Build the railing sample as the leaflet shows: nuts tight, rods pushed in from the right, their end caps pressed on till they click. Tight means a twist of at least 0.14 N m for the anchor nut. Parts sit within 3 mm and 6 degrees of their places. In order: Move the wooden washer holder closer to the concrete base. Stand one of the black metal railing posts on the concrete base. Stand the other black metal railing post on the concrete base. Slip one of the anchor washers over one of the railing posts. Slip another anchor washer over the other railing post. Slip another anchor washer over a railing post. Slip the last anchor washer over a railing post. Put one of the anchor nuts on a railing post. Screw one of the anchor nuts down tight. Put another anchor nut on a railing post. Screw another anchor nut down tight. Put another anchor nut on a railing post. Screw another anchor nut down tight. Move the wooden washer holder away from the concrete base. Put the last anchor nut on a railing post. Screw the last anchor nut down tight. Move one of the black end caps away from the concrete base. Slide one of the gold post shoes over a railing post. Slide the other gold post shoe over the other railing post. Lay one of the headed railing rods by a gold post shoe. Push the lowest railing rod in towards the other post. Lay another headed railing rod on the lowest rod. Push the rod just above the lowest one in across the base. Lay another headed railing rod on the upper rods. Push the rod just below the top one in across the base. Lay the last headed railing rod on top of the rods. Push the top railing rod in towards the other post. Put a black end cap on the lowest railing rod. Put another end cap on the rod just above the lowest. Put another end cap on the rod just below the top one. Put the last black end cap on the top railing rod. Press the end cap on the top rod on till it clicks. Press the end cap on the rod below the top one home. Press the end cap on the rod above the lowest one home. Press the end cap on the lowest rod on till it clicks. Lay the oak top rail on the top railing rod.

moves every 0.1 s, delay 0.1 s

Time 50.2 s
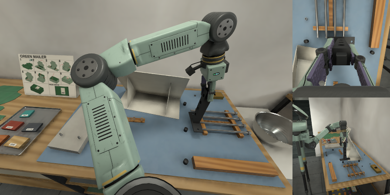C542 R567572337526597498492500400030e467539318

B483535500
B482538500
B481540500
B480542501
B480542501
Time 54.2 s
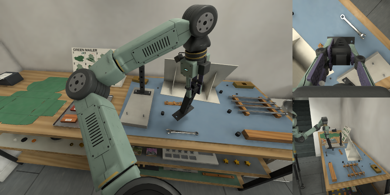C542 R550569339522598503417520447030e458550318

R488496500505518502500e493499495
R489496500506518502500e492496493
R489497501505517502500e490492490
R489496500505518502500e491498493
R489496500506518502500
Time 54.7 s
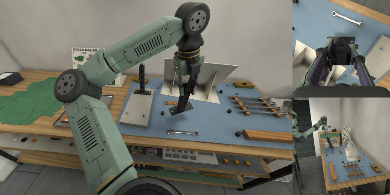C542 R544568340520598505405521477030e453548314

R489497501506518502500e492500494
R489497501505518502500e491494490
R489496500505518502500e492498493
R489496500505518502500e493500494
R489497501505518502500e491495490
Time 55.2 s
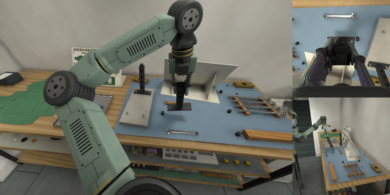C542 R537567340518598507403517516030e449548311

R488497501505518502500e492496491
R489496500505518502500e493501495
R489497500505518502500e492497491
R489497501505518502500e492495489
R488497501505518503500e493500493
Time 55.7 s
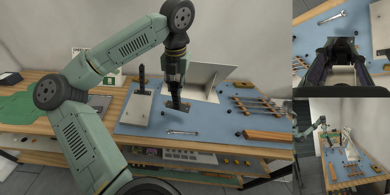C542 R531566340517598509414511550030e445547307

R488497501505518503500e493499493
R489498501505518502500e492495489
R489497500505518502500e493500492
R489497500505518503500e495506498
R489498501504518503500e494501494
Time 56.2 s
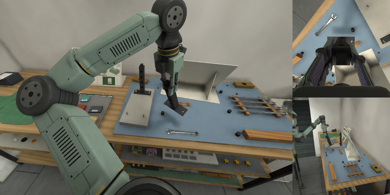C542 R525565341516598512437501577030e441546302

R488498500504518503500e492495488
R488497500505518503500e493499491
R489497500505518503500e493502493
R489499501504518502500e493497489
R488499501504518503500e493499490
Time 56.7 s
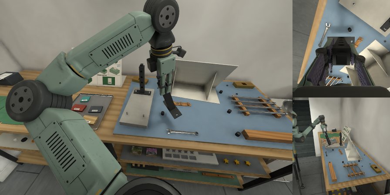C542 R519565341513598514467491594030e438547299

R489498500504518503500e495503495
R489498500504518503500e494498490
R488498500504518503500e493498489
R488498500504518503500e494504494
R489499501503518503500e494501492
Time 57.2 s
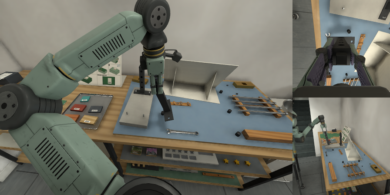C542 R513565342512598516502484599030e434546294

R489500501503519504500e494496488
R489499500504518504500e495500492
R489499500504518503500e494504493
R489500501503518503500e494498488
R488500501503518503500e494499489
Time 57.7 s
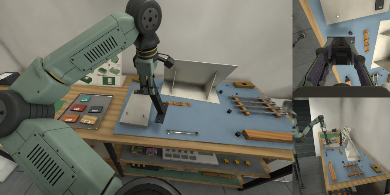C542 R507566342510598518537479591030e431547289

R489499500504518504500e495504494
R489500500503518504500e495499490
R489501500503518504500e495497488
R489500500503518504500e495503493
R489500500503518504500e495502492
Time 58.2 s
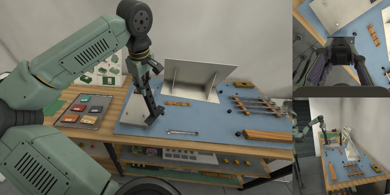C542 R500567343509598520567479571030e428546284

R489501501502518504500e495498488
R489501500503518504500e496502492
R490501500503517504500e496503493
R489501501502518504500e496497488
R489501500502518505500e496499490
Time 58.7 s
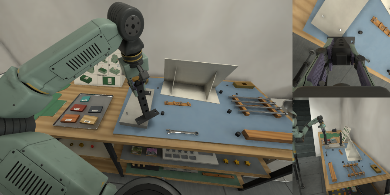C542 R494568343507597522589483543030e425548279

R489502500503518505500e496506495
R490503500502518505500e496506495
R490502501502518505500e497498489
R489502500502518505500e496499489
R490502499502517505500e496506495
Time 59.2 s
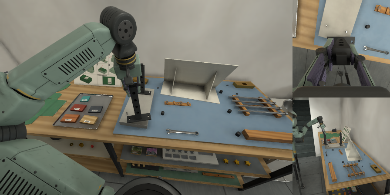C542 R489570344506597524599492509030e423548274

R492502500501514504500e496509499
R494502500501511503500e497508500
R496500500501507502500e498504499
hold
R500498500500501500500
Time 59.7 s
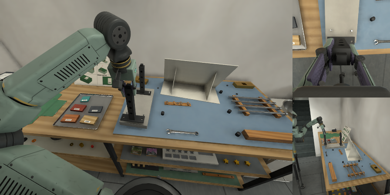C542 R484572344505597526599500484030e421552273

hold
hold
hold
R501499506
R503500514
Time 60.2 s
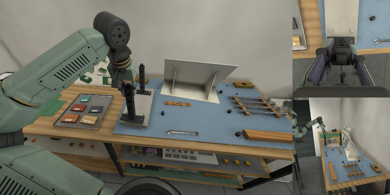C542 R484572344505597525599500483030e421552273

R505502522
R505502525
R504503520
R502504512501501500500
R501505505
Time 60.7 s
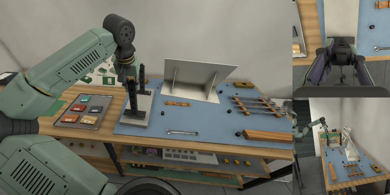C542 R486574354505597525599500483030e425551281

R500506501
R500504500
R500501500
R500499499
hold
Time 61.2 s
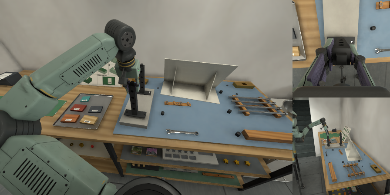C542 R487577356505596526598500482030e424553282

hold
hold
R500502500
R500506500
R500506499
R500504499
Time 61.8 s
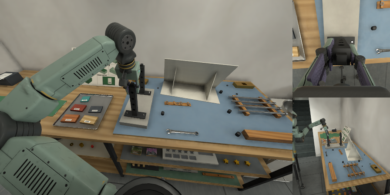C542 R487580356505596526598500482030e424554281

R500502500
R500500500
hold
hold
R500501500500500500522
hold
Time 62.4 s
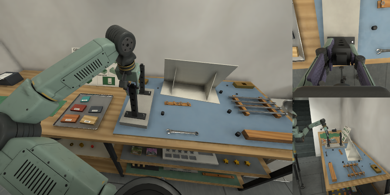C542 R487581356505596526598499482030e424555281

hold
hold
hold
hold
hold
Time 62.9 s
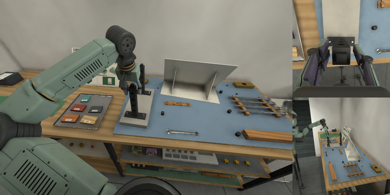C542 R487581356505596526598499482052e424555281

hold
R500492498
R499483495
R499472492
R500463492500500500472
R507459497499499500500
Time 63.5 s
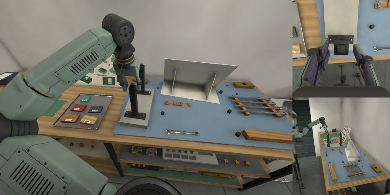C542 R486572354505596526598499482052e424552280

R517460504497499501500
R530470513497499501500
R542479519497499500500
R546490521497499500500
R548497523497499501500
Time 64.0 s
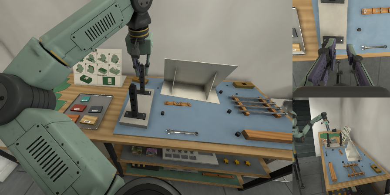C542 R501555359504598521599499484024e437538291

R547503523497499501500e538487530
R548507523498499500500
R547512522498499500500
R545516521498499500500
R545521521498499500500
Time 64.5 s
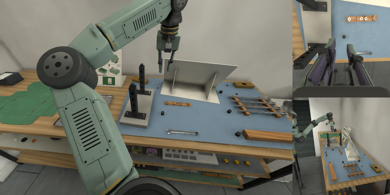C542 R527558371503599515599500486024e458532308

R542525520498499500500
R539530519498499500500
R538535518498499500500
R534539516497499500500
R529542515497499500500
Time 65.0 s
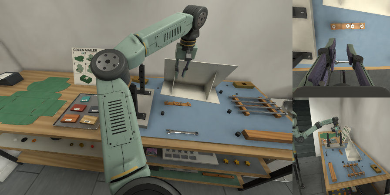C542 R549573381501600509599500488024e478537322

R525545512498499500500
R521548510498499500500
R517550508498499500500
R513551506497499500500
R508546504
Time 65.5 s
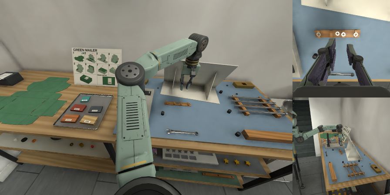C542 R561599387500600503599500490024e490550330

R504538502499500500500
R502527501499500500500
R501519501499499500500
R501510500
R501505500
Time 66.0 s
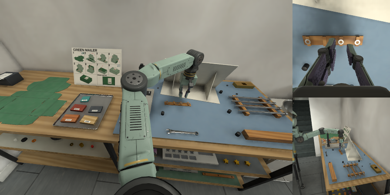C542 R563615388500600500600500491024e492559333

R500501500
hold
hold
hold
R500504499
R500510499
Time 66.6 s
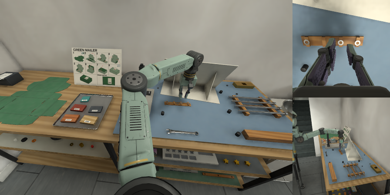C542 R563616388500600500600500491024e492560333

R499518498
R499522497
R499520498
R499515498
R499509498
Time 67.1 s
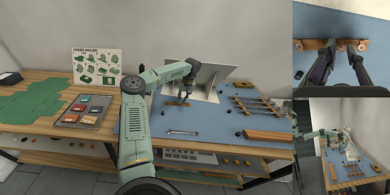C542 R563626387500600500600500491024e490564333

R500507499
hold
hold
R500500500500500500488
hold
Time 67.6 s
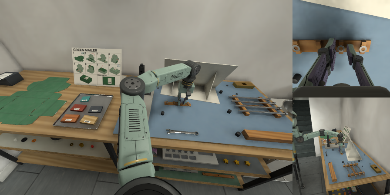C542 R563628386500600500600500491024e489566333

hold
hold
hold
hold
R498492499
R494484497
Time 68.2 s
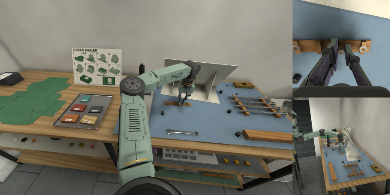C542 R563628386500600500600500491014e489566333

R481480491500501501500
R467480484500502502500
R457482480500502503500
R453484478500502503500
R452486477500502503500
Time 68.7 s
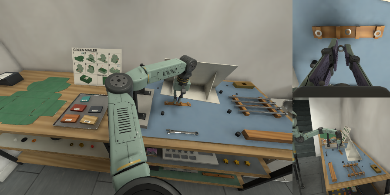C542 R553619381498600501599502489014e476559329

R452488477499501503500e459485476
R451490477499501503500
R450493476499502503500
R450498476499502503500
R452502477499502503500
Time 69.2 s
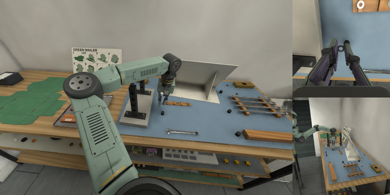C542 R524612367493600502599507486014e453552315

R457506480499502503500
R464509483
R474509487500501502500
R483506492
R491504496
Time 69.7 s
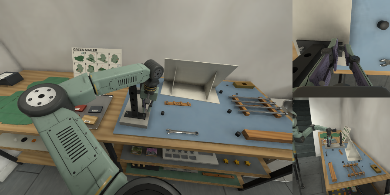C542 R503615357489599503598511483014e437552301

R497502498
hold
R499500500
hold
hold
R499503496
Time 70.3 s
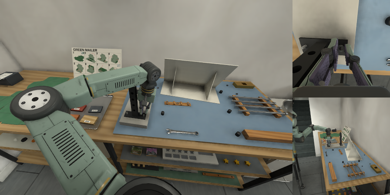C542 R500616356488599502598512483014e436553299

R499506492
R499507493
R500507496
R500507499
R500506500
